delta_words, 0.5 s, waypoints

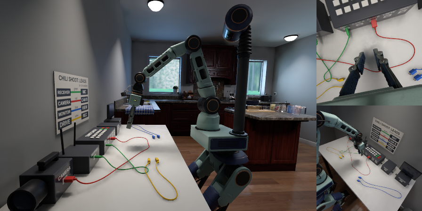R -168 207 922, -22 97 -1, -7 0 100, 30. Base. Camera 352, 0 10 100, 100 -2 0

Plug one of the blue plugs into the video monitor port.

R right 0 B489421500
